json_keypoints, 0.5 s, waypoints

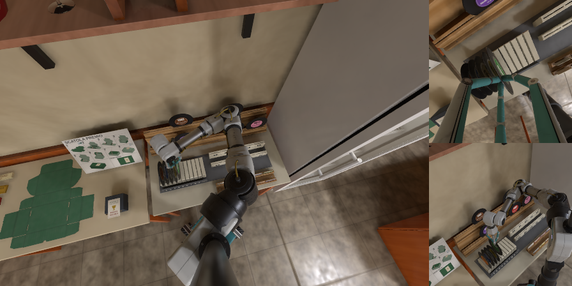R 438 -152 239, -1 -2 -100, -100 9 1, 0, tips 0 -3 199, 6 4 199, -4 3 199. Base. Head -49 64. Camera 16 -55 1270, 28 -32 -90, -75 -66 0
{"arm": {"points": [439.6, -149.4, 358.6, 448.0, -152.7, 238.6, 428.1, -150.8, 238.8], "thumb": [0.0, -3.3, 198.6], "index": [6.4, 4.3, 199.0], "middle": [-3.8, 3.1, 199.1]}, "base": [0.0, 0.0, 0.000], "head": [-0.850, 1.121]}

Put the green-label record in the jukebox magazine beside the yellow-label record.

{"arm": {"points": [439.5, -148.3, 342.7, 460.9, -152.2, 222.6, 416.0, -147.9, 222.9], "thumb": [0.0, 15.6, 190.6], "index": [-18.0, -10.3, 186.6], "middle": [18.4, -10.1, 187.0]}, "base": [0.1, 0.1, 0.000], "head": [-0.848, 1.121]}
